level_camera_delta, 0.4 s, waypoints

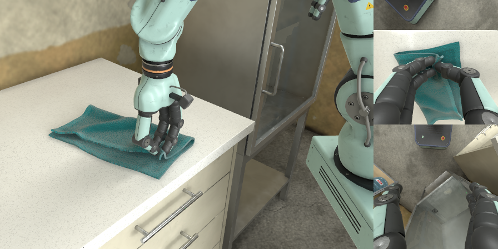R 465 264 1079, 0 100 0, -99 0 -10, 152, tips 0 -92 177, 15 90 178, -15 90 178. L -39 476 681, 1 100 2, -58 2 -82, 0, tips 0 9 173, 15 -10 176, -15 -10 176. Camera 1417, 3 52 85, 100 -5 0

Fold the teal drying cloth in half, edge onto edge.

R500500500 L499481494498492501501t500483492i500516493m500516493
